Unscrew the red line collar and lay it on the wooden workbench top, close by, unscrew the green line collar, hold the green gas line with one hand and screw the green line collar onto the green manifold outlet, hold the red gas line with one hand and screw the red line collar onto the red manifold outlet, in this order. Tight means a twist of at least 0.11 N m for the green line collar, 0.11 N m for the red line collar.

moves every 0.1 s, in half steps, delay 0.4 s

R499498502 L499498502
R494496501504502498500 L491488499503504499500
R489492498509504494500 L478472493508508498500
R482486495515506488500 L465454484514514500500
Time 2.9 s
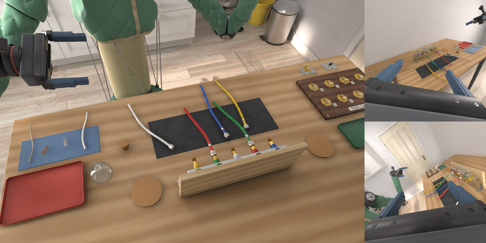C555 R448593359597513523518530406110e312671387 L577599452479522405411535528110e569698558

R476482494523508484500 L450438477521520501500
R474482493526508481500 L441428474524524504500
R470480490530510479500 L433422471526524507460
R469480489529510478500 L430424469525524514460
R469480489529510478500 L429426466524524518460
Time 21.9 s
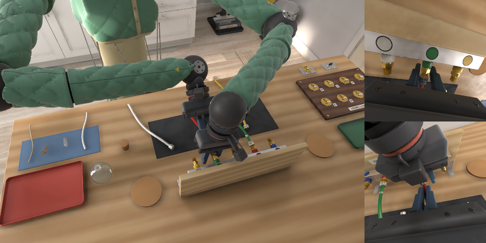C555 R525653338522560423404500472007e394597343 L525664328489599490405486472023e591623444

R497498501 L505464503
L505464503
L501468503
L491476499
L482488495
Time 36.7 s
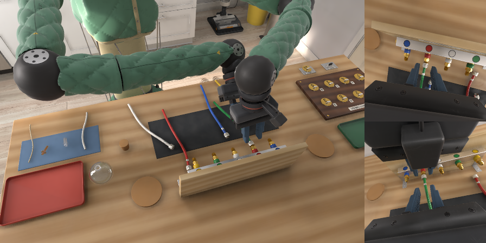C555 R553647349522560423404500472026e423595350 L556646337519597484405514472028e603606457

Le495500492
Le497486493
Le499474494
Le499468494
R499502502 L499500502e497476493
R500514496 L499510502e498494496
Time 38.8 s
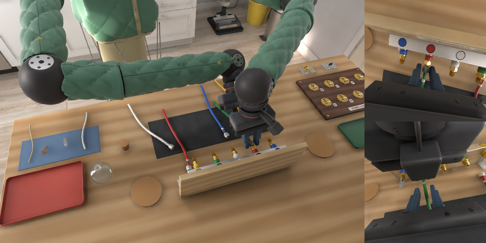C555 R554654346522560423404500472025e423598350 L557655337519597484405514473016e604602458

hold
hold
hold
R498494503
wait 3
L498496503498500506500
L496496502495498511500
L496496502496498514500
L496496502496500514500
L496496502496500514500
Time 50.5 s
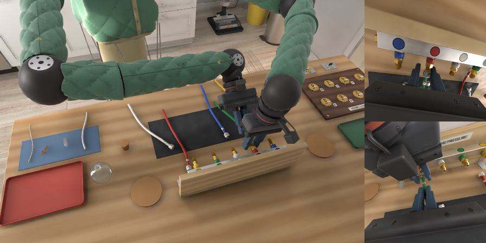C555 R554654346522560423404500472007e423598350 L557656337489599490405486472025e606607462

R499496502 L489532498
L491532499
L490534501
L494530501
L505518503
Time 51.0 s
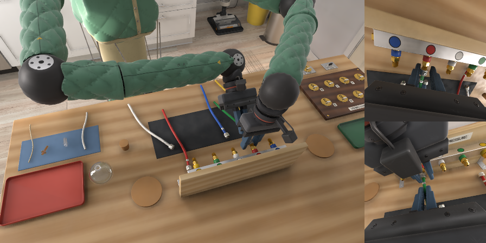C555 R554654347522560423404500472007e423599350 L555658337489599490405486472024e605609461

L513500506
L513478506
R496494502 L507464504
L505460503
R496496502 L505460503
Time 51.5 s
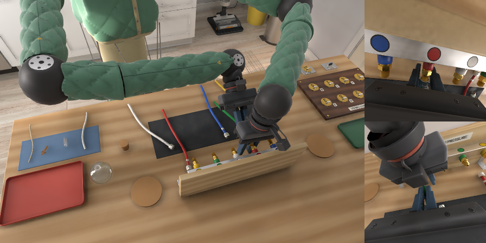C555 R554654346522560423404500472007e423599350 L555665336489599490405486472023e605611461

R497498505 L505462503
R495498508 L502466504
R495496511 L495474504
R495496508 L489484502
L490490501
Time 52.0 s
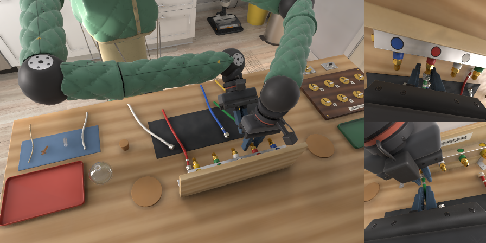C555 R554653347522560423404500472007e423598350 L557658337489599490405486472024e606608462

hold
hold
R499496502
R497496508 L499490502
R491494521504500500500 L501472503
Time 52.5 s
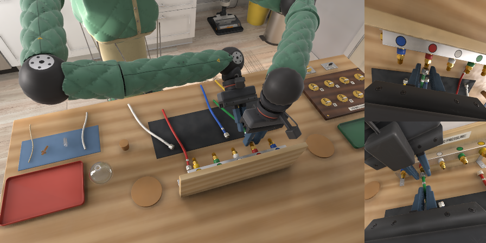C555 R553653348522560423404500472007e423599350 L556653338489599490405486472023e606606462

R490490527508500503500 L496456502498500503505
R492484523516500505500 L482452498495498508500
R494480517524500506500 L465464492490498515500
R490476512532500509500 L446484484485498524500
R477476506532500509500 L432502480482496529500e496538500
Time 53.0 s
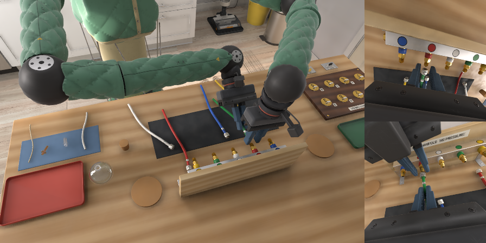C555 R552653352522562425404500472007e423599350 L556648338488599489405485472023e607605462

R450478496529500507500 L429508480480496530500e494544498
R423482486523500505500 L431506482482496529500e491552496
R406488475 L436504485484496525500
R402496470500500500500 L448502488486498522500
R414504468489500498500e423502486 L465500492489498517500
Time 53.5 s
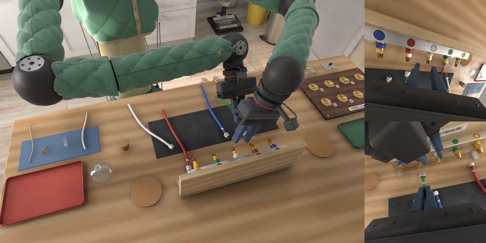C555 R547648354516581444404500472007e417599348 L543645333468591475412462473028e607610463

R436512470479500496500e442498491 L479498496493498510500
R464518474471500493500e473506497 L488498500
R488520482469500492500
R499516487472500492500
R501512491477500492500 L499498502
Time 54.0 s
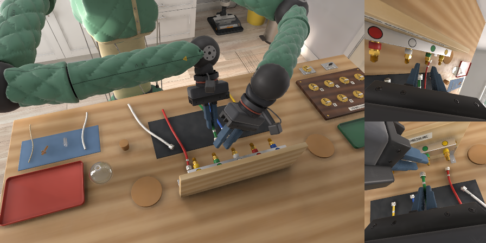C555 R526648347517581443404500472007e397598344 L532646330454582465420445476028e606618465

R499508494483500494500
R498502496488500497500 L497496501
hold
hold
R497498501
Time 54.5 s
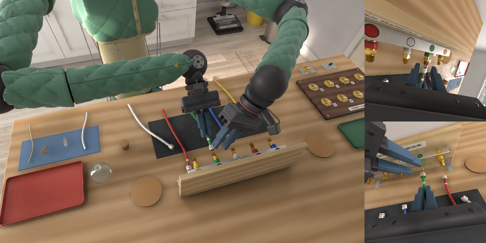C555 R524653342522562425404500472007e393600343 L531647330453581465420444476028e606619465

hold
hold
R499498497498500499500 L494502501497500505500
R501500491497500498500 L492506502495500511500
R500500488 L492512502496500514500
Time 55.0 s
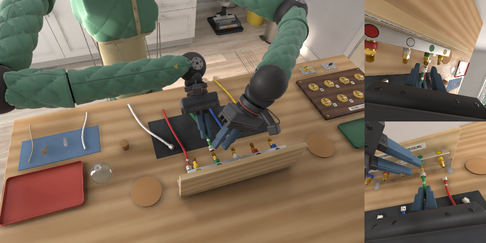C555 R524653342523560424404500471007e394600343 L531647330454581465420444476028e606619465

R500498488 L487514501496500517500
R501496491 L484516499497500512500
R501496491 L481518497497500508500
L481516497
L482514498
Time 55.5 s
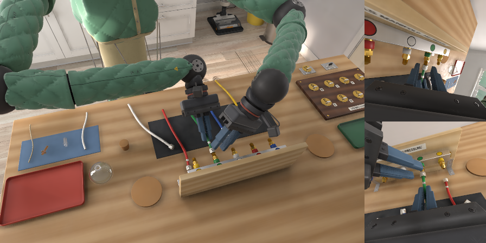C555 R524654340523559423404500472007e394600343 L530649330447576463425437478028e606623467

L488506500
hold
hold
hold
L497496501500500500481
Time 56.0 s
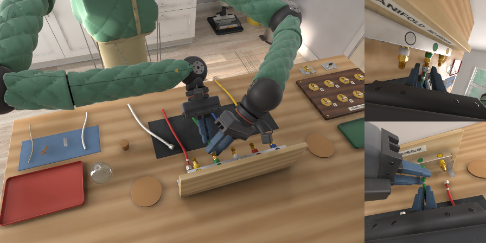C555 R525654338523559423404500471007e394600343 L526654329443573462429433479028e605628467

hold
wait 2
L499498502501500491500
L499498502506500476500
L501498503510500466500
L500498500512500463500
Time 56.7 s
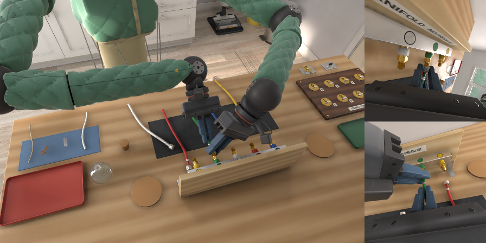C555 R525654338523559423404500471007e394600343 L526654329443573462429433479016e605628467

L502498501511500462500
L502498501509502463500
L502498501509502463500
L502498501511500462500
L502498501511500464500
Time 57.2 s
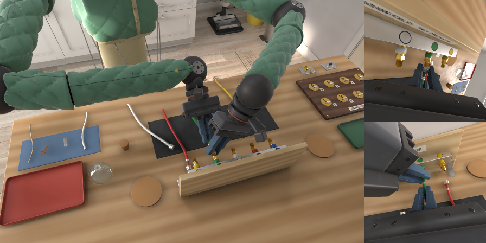C555 R525654338523559423404500471007e394600343 L526654329460586467416452475016e603620460

L502498501511500464500
L502498501509500463500e466462449
L502498501509502463500
L502496501508502472510
L502496501504500486507
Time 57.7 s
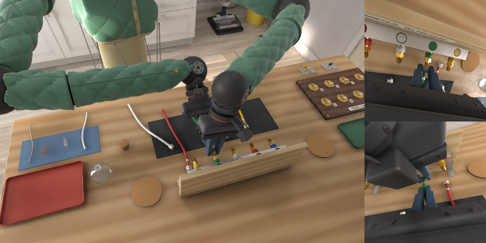C555 R525654338523559423404500471007e394600343 L527654329493597476405486472016e598608449

hold
hold
L499496502503500507500
L503494499512500518500
R499498502 L506502499515498524500
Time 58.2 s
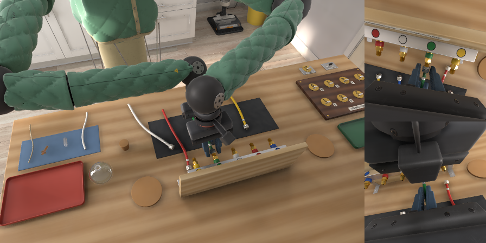C555 R525654338523559423404500471007e394600343 L528655329519597484405514472025e592599441

L503518499511498524500
L500530500502500523500
L497534501496500521500
R497496501 L496536500495500518500
L494536498496500514500
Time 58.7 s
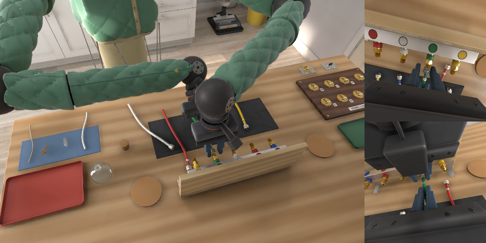C555 R525654338523559423404500471007e394600343 L528654329508599491404506472024e592601441

L489528498497500508500
L482512498
L481492497499500502500
L489474498
L499464502
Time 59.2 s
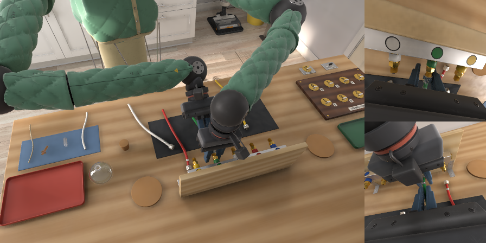C555 R525654338523559423404500471007e394600343 L527664328490599490405487472024e594612445

R498498503 L501460503
L501460503
L501458503
L505466503
L514482504
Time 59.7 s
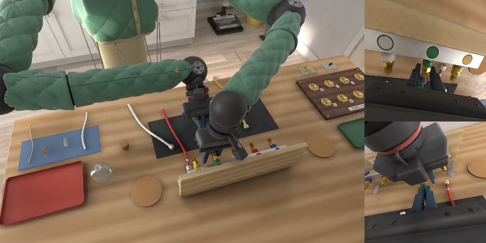C555 R525654338523559423404500471007e394600343 L526661328489599489405486472024e594610444

L516504505
L507522504
L497534501
R498496499 L497538501
L497536501
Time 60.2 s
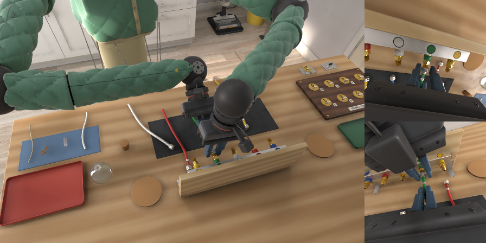C555 R525654338523559423404500471007e394600343 L527654328489599489405486472023e595607445

L497536501
L493526500
L485510497
L482492498
L488474500
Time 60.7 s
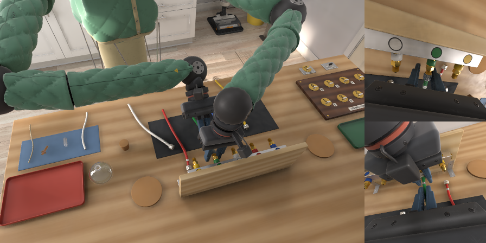C555 R525654338523559423404500471007e394600343 L527661328488599489405486472025e595611445

R498498503 L497462501
L502460501
L501460503e495482490
L501460503
R497496501 L505468503
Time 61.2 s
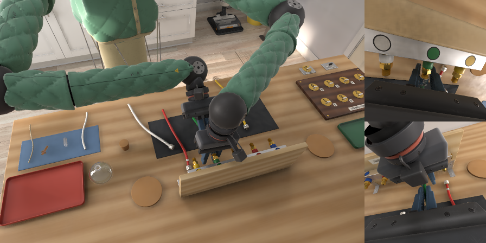C555 R525654338523559423404500472007e394600343 L525663328489599489405486472024e594612444

L513484506
L516504505
L506520502
L497532501
L497536501
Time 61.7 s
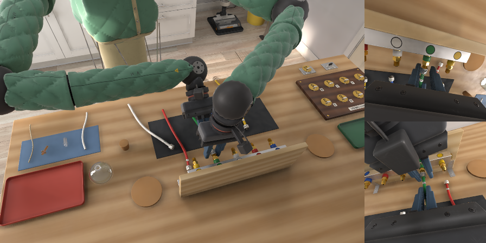C555 R525654338523559423404500472007e394600343 L527654328489599489405486472023e595607444

R497498501 L497536501
L497536501
L493528500
L483512496
L482492498
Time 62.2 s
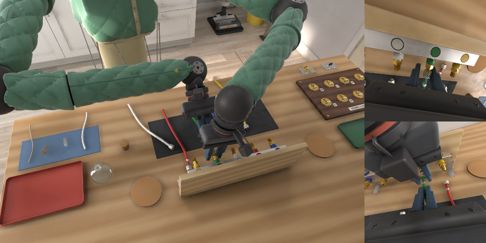C555 R525654338523559423404500471007e394600343 L527660328488599489405486472025e595610445

R499496502 L490474501
L499462502
L502460501
L501460503
L501460503
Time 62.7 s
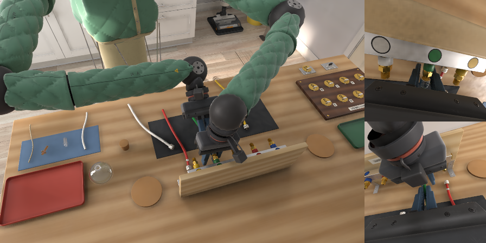C555 R525654338523559423404500471007e394600343 L525664327489599489405486472023e594611444

L499468502
hold
hold
hold
L507498504
